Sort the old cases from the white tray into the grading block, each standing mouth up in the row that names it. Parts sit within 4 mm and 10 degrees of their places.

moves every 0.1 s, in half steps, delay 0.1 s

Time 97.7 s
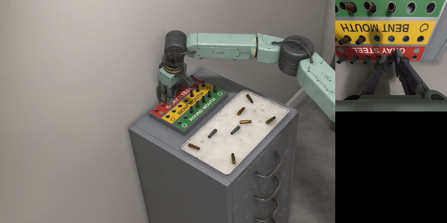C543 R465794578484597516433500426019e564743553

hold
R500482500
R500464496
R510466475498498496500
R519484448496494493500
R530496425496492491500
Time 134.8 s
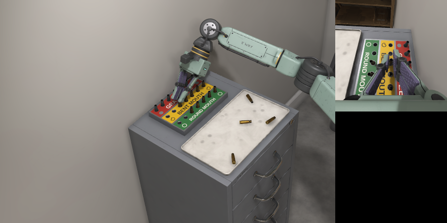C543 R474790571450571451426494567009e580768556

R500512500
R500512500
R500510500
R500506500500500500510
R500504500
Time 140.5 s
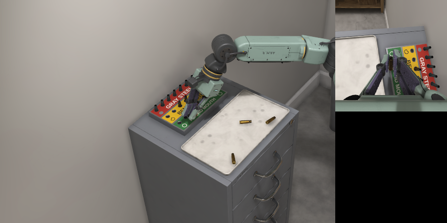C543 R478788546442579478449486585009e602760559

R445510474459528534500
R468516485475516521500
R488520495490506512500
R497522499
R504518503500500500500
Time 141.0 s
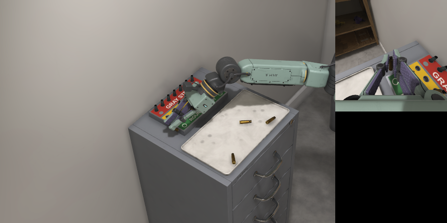C543 R468791540423558472466500594009e603774556

R506512504500500496500
R511500504504500489500
R513492504507500483500
R516488505508500480500
R514490506506500481500
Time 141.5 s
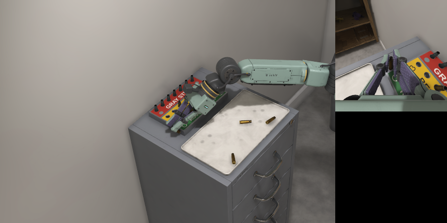C543 R470793541427564474466500594010e603771557

R509492504504500489500
R505488502502500495500
R500476500
R497466504502498499495
R494474528504484500495
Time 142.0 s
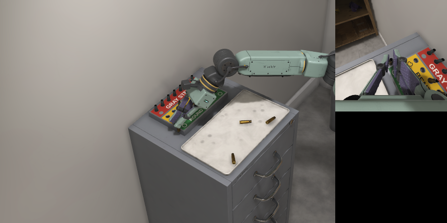C543 R472789542434571476466501594010e601763558

R493492557504468500495
R492502582504454503500
R491502594504446504500
R494506583504452507500
R496512560503464505500
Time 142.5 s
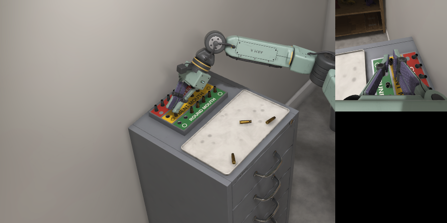C543 R470786558443571458439497579009e589763558

R498512532502482504500
R499506512503494501500
R500504504
hold
hold
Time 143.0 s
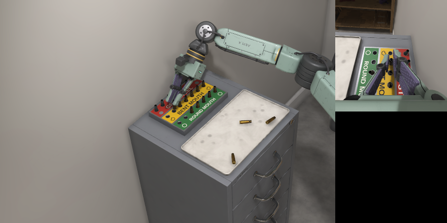C543 R469788567449570450426494567009e580763557

hold
R499500498
R498500496
R496502493
R496504491
R497506495
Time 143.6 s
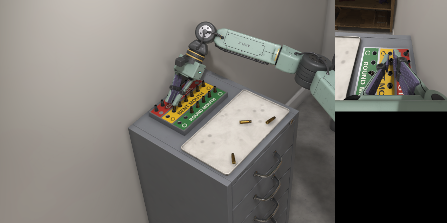C543 R469788566449570450426494567009e580763557

R499508498
R500510500
R500512500
R500512500
R500512500
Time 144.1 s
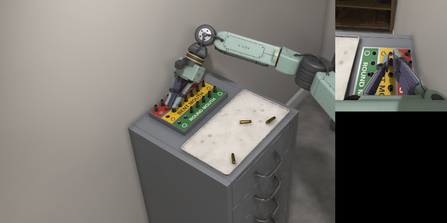C543 R469790565449570450426494567009e580764557

R500510500
R500506500500500500510
R500504500
hold
hold
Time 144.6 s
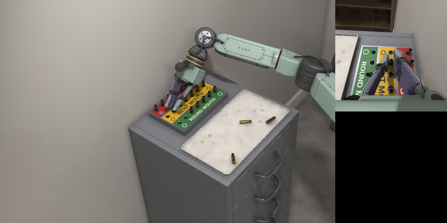C543 R469793565449570450426494567016e580765557

hold
hold
R500480500
R503460501503498501500
R518460496517486503500
R538474490531470505500
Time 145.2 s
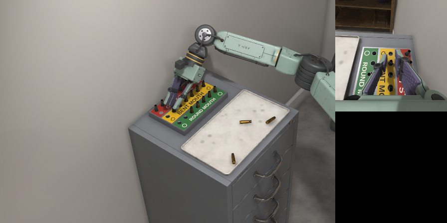C543 R469789565449570450426493567019e580763557

R555486486547454504500
R564492481555444504500
R568496480556436501500
R572498480555430497500
R572498480550428493500
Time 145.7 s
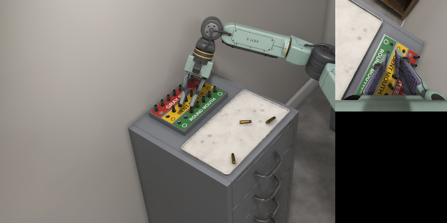C543 R483785561464587465407471523019e589755559

R571498480546428488500
R570498479543426483500
R570498479538424481500
R571498480531424482500e527450496
R572500482523422484500e535450494
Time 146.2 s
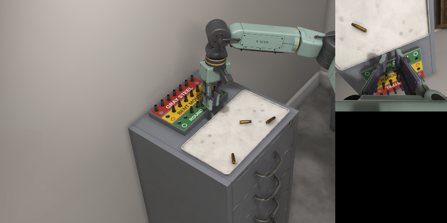C543 R502784556490599490416486448019e596746559

R572500482513422489500
R572500482504424496500
R574506483499424498500
R571510485499428498500
R556518488499442498500
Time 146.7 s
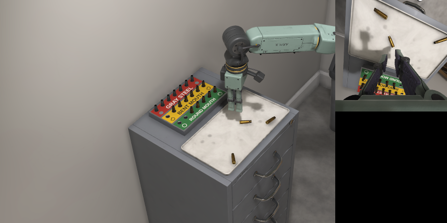C543 R522785551499600500470500405019e610742558

R534520492500462500500
R518514496498480501500
R505506497497494499500
hold
hold
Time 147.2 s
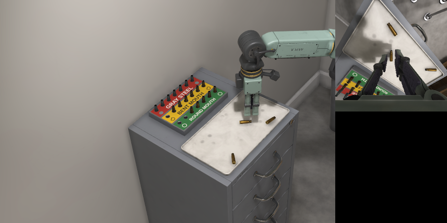C543 R531788549499600500502500400019e619746556

R500518500502500499500
R500538500
R500548500
R500546500
R500534500
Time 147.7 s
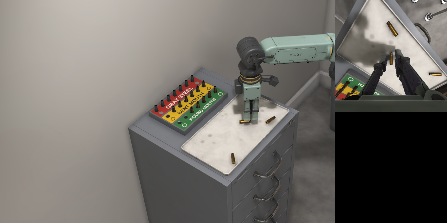C543 R530795549500600500502500400019e619749556

R500524500
R501514502
R500506500500500500489
R500502500
hold
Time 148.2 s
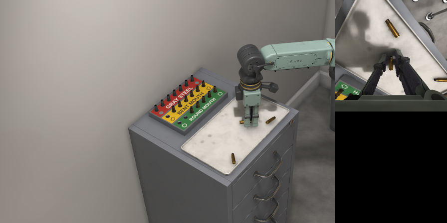C543 R530800548500600500502500400017e619752556

hold
R500498500
R496482500500504500500
R488460499500514500500
R470440497500538500500
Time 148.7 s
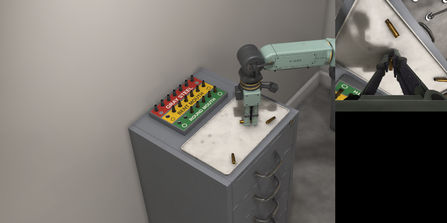C543 R530798549500600500499500400010e618750557

R452434493500560500500
R439452490500572500500
R437478491500574500500
R437492491500578500500
R440498492500578500500
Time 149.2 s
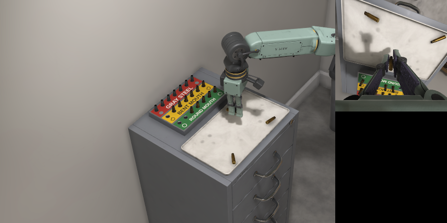C543 R518787547500600500451500413010e606741558

R440500492501576502500
R437500491500576504500
R440500492493576513500
R443500493486578525500
R445502494478576533500
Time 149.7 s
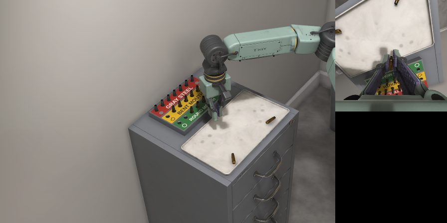C543 R501786545497600498406496467010e592737558

R444502495470576538500
R443502493463574538500
R445502494460572536500
R445502494454568534500
R444504495447568533500e528584497
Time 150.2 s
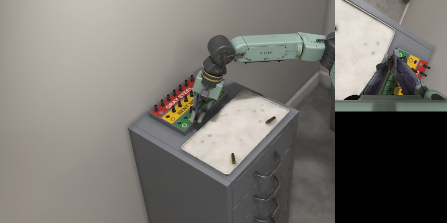C543 R486787543461591485413469538010e598749559

R443504493441564529500
R445504494438558529500
R451512495441548525500
R460520495447538520500
R474522497466524512500
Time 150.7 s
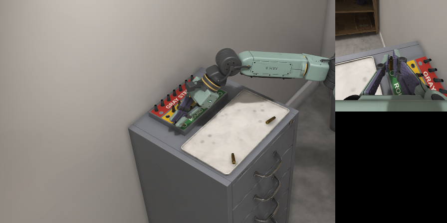C543 R471789541429566474456488589010e602770557

R488522499
R500516500498502501500
R505512502501500497500
R511500504504500489500
R516492505506500481500
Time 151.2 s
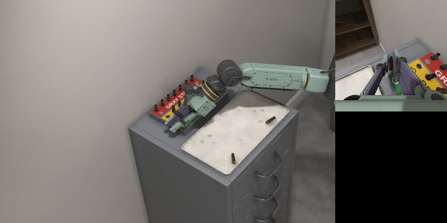C543 R468794541424558472466500594010e603778555

R516488505507500479500
R514490506507500483500
R509492504505500488500
R504490500
R499476498
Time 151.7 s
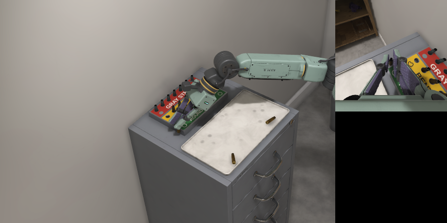C543 R472791542434571476466500594010e601767558

R494466505500496500495
R481474538504472500495
R469492573507446501495
R466506584504436504500
R469512578504440509500
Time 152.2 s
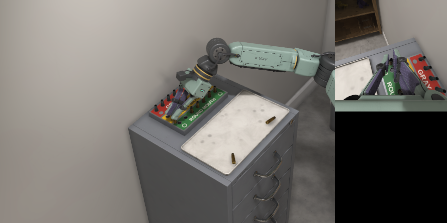C543 R468786550440572465448498586009e592765558

R481512547504462507500
R493508517502486504500
hold
hold
hold
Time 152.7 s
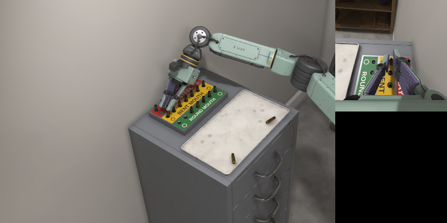C543 R464788560449570450426494567009e576764556

hold
hold
R496502497
R495502494
R495504494
R498506496
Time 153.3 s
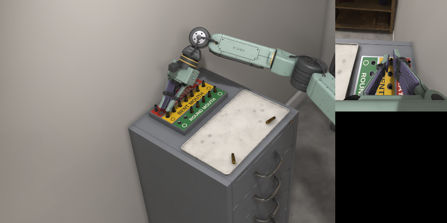C543 R463788560449570450426494567009e576764556

R499510498
R500512500
R500510500
R500510500
R500512500
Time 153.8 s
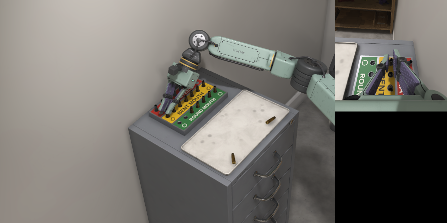C543 R463791559449570450426494567009e576766556

R500512500
R500508500
hold
hold
R500500500500500500510
hold
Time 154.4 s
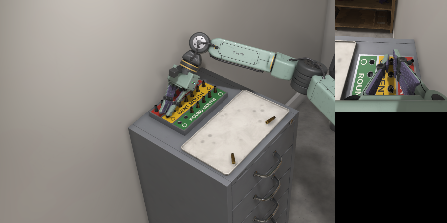C543 R463793559449570450426494567009e576767556

hold
hold
R500498500
R500480500
R500462500500502500500
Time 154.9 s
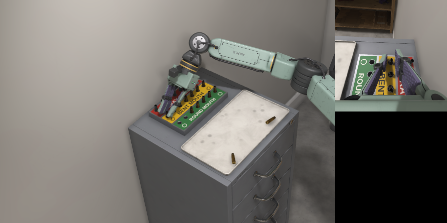C543 R463793559449570450426494567019e576767556

R506462495498508492500
R517474485497516481500
R533486468495534462500
R548492454492554444500
R556496446494568438500
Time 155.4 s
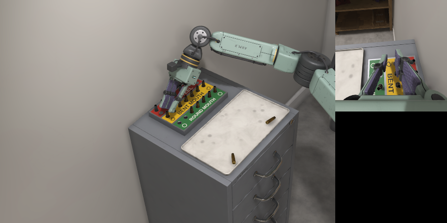C543 R467785556453576455436506577019e580759557

R557496445497572439500
R557496445501576444500
R556496443505578448500
R556498443509582451500e497416486
R557498445512584456500
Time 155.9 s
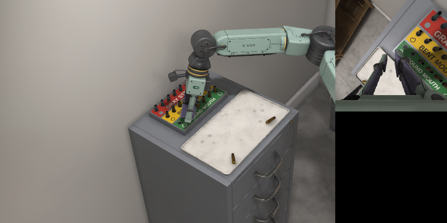C543 R482785541476595479507523597019e586737557

R557498445515586463500
R559500444514586471500e487450482
R559500444508586480500e502484495
R558500446502584490500e520504504
R559504448501584497500e530498503
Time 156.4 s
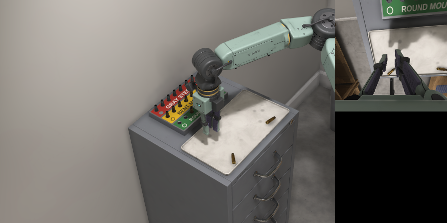C543 R500785524499600500583500556019e586722553

R557510449499582498500e533514508
R547516459497568499500e525522510
R531520473497546499500
R515514486498526501500
hold
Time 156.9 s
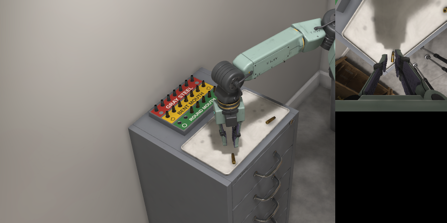C543 R512788514500600500600500501019e593724555

hold
hold
hold
R500520500
R500538500
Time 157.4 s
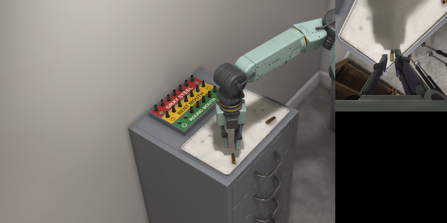C543 R512788514500600500600500499019e593724555

R499546498
R499544498
R500536500
R501526502
R500514500
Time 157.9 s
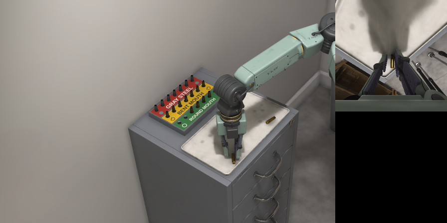C543 R512799513500600500600500499019e591728556

R502506499502500499489
hold
hold
hold
hold
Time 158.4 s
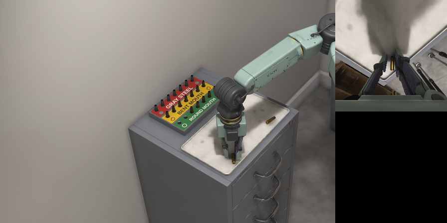C543 R512800514500600500600500499019e591728556

hold
hold
hold
R498498501500498500500
R495482503500496500500
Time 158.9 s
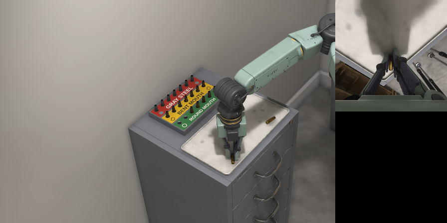C543 R512801514500600500600500500009e591729556

R489460505500488500500
R471444514500466500500
R453440526500446500500
R444462530500436500500
R442486531500432500500
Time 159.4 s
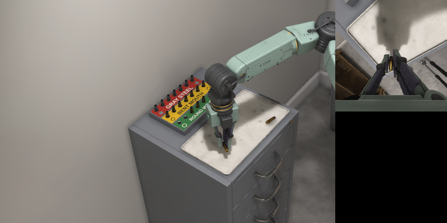C543 R504789518500600500596500529009e588726555

R442498531500430500500e453532501
R440500532499430503500
R443502533498432519500
R445502534495430538500
R451502536495432554500
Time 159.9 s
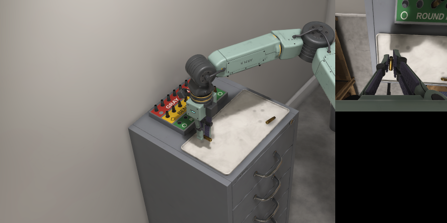C543 R489788526492600497560507580009e578734555

R449502537498434564500
R449504537503436568500
R449504537509438572500
R450506534516444572500
R452510533520450572500
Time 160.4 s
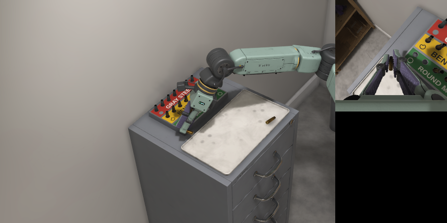C543 R475789536445581480495520598009e595758559

R461516526519462560500
R475518517514478542500
R488516508509490522500
R500510504504496504500
R511500504504500489500
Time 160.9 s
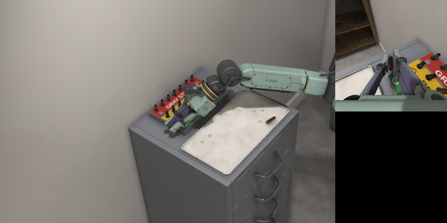C543 R468794541424558473466500594009e602781554

R516490505506502481500
R516488505508500480500
R514490506506500481500
R509492504
R505488502
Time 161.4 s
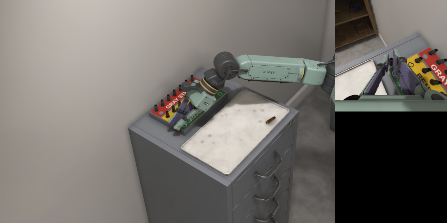C543 R471791542433570476466500594010e600772557

R500476500
R500466504502494499495
R512476532504470500495
R528494564507444501495
R535506574504434504500
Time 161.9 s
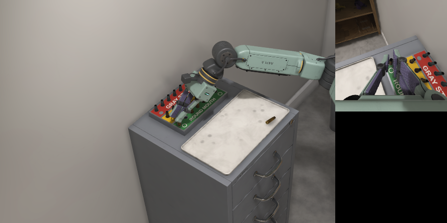C543 R474786547438571468453498588009e599768558

R530510561504442507500
R518510536503466505500
R507508514501486502500
hold
R500502500
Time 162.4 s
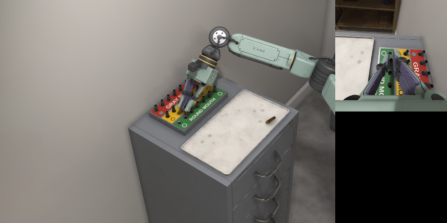C543 R479788558449570450426494567009e592769557

hold
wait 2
R498502496
R496504493
R495506494498500501500
R496506497
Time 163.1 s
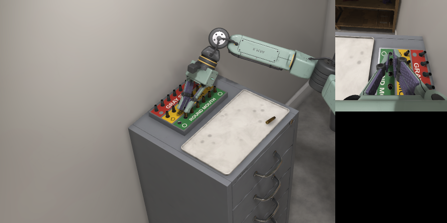C543 R479789557449570450426494567009e592769557

R500508500
R500510500
R500512500
R500514500
R500512500
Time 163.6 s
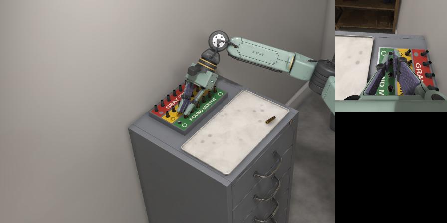C543 R478791557449569449426494567009e592771557

R500508500500500500510
R500506500
hold
hold
hold
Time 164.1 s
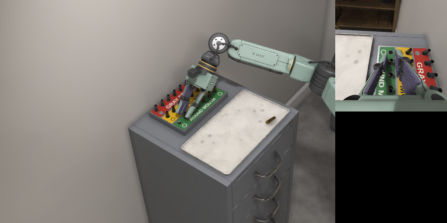C543 R478793556449569449426494567019e592772557

hold
R500480500
R502460499499504498500
R516460496496516482500
R531476496490532467496
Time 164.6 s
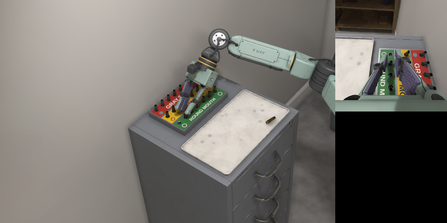C543 R479788556449570450428496569019e592770557

R546486493485550452500
R556492492483566444500
R562496489484572441500e542438504
R562498489486574445500e534440501
R562498489488580445500
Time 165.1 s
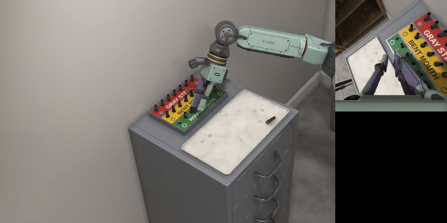C543 R492785554462585464479530593015e601756559

R560498490495582449500
R560500490497582454500
R560498490501586457500
R559498488505586460500
R560498490506588463500
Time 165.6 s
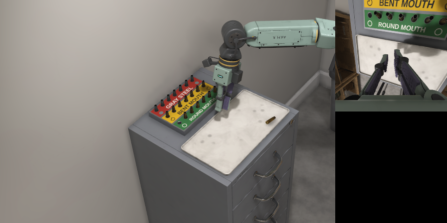C543 R510785551484598486569521570015e610732556

R558498491509588469500e515432477
R560498490512590474500e516460483
R560500490509590482500e528486488
R564500493505592488500e543502492
R564500493502590495500e553496485
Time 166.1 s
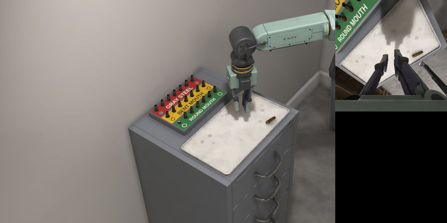C543 R525784549499600500600501504015e615722552

R563502491499590498500e561502483
R563506491499590498500e561510483
R559510493500584500500e559506480
R547518495500568500500e547496479
R534520496499548498500
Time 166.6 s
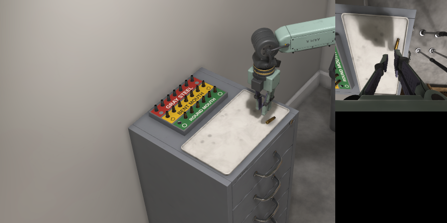C543 R542787547499600501569501428015e633723546

R517514498497524499500
hold
R500500500500500500500
hold
R498504501
